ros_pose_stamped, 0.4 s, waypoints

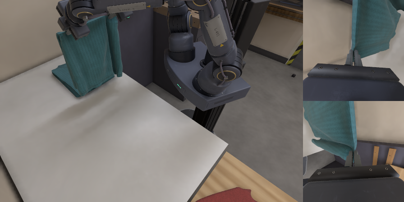R 439 -155 435, 33 -70 -64, 27 -58 77, 4. L 616 -73 437, 32 -70 -63, -26 58 -78, 4. Base. Camera 564 627 756, -25 -61 -75, -93 37 0
right_pose: {position: {x: 0.4394, y: -0.1551, z: 0.4351}, orientation: {x: 0.883, y: 0.196, z: 0.093, w: 0.416}}
right_gripper: {position: 0.0038}
left_pose: {position: {x: 0.6161, y: -0.0729, z: 0.4373}, orientation: {x: -0.190, y: 0.883, z: -0.419, w: 0.094}}
left_gripper: {position: 0.0041}
base: {forward: 0.0000, left: 0.0000, turn_left: 0.000}

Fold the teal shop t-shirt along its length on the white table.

right_pose: {position: {x: 0.4591, y: -0.1973, z: 0.4347}, orientation: {x: 0.871, y: 0.192, z: 0.100, w: 0.442}}
right_gripper: {position: 0.0000}
left_pose: {position: {x: 0.6360, y: -0.1148, z: 0.4371}, orientation: {x: -0.189, y: 0.870, z: -0.444, w: 0.100}}
left_gripper: {position: 0.0000}
